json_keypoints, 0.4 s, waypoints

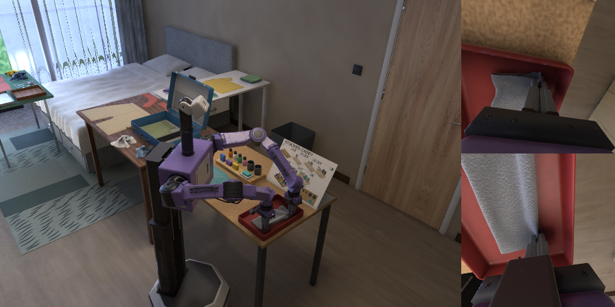R 467 40 856, 1 -2 -100, 84 -54 2, 4. L 591 204 854, 2 -1 -100, 84 -54 3, 6. Base. Camera 714 -1452 2207, -25 82 -51, 96 29 1
{"right": {"points": [465.7, 41.9, 975.9, 457.3, 46.5, 855.7, 477.4, 33.6, 856.2]}, "left": {"points": [588.5, 205.2, 974.4, 602.2, 197.0, 854.8, 580.3, 211.0, 854.1]}, "base": [0.0, 0.0, 0.000]}

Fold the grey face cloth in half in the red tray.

{"right": {"points": [440.9, 57.1, 992.2, 451.7, 49.5, 872.4, 469.0, 38.3, 876.6]}, "left": {"points": [564.4, 222.5, 991.5, 594.4, 203.4, 876.2, 574.2, 216.6, 871.4]}}
